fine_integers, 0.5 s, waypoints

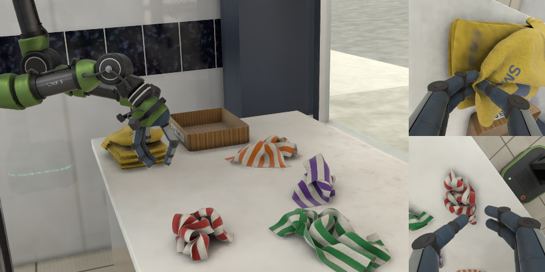R 356 -337 222, 9 0 -100, -81 59 -7, 25, tips 0 -21 146, 12 20 147, -12 21 147. L 411 232 96, 0 39 -92, -8 92 39, 0, tips 0 6 145, 12 -6 147, -12 -6 147. Base. Camera 137 -1485 644, 27 91 -30, 95 -30 -5
35617,-33740,22215,-13912,27300,-602,2462,0,-2134,14573,1152,2019,14654,-1151,2057,14698,41137,23242,9605,-1264,30562,6271,0,0,638,14483,1151,-556,14652,-1152,-641,14668,0,0,0

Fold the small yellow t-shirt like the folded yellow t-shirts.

35604,-33727,22229,-13912,27299,-601,2434,0,-2150,14575,1151,2049,14673,-1152,2032,14709,40857,24327,17631,1473,31180,3732,0,0,-1699,13113,1152,1372,13656,-1151,1350,13643,0,-1,0
